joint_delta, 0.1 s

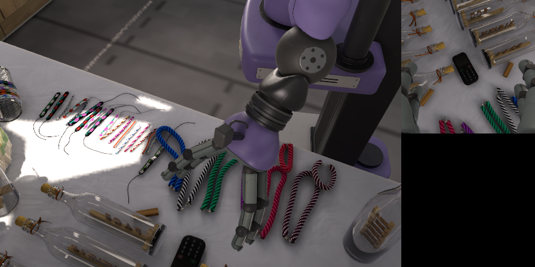R joints -93 29 -9 119 82 -19 39, 192 549 127, 42 52 -75, 78 -63 0, 126, tips 18 -74 146, 18 74 147, -18 74 147, -18 -74 147. Torso joints 403. Camera 167 821 647, 8 -61 -79, -99 -14 0

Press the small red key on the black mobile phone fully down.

done
